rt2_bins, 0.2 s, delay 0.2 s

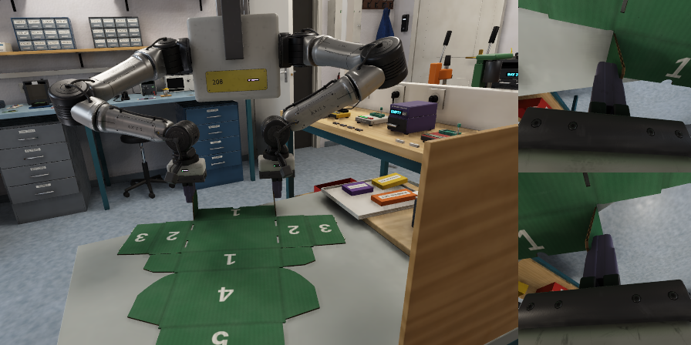R 416 -133 64, 0 0 -100, 1 -100 0, 0. L 414 110 64, 0 0 -100, 1 -100 0, 0. Camera 1248 67 429, -94 -1 -34, 1 100 -5

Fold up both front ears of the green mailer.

0 128 139 118 128 128 128 255 129 117 118 128 128 128 254
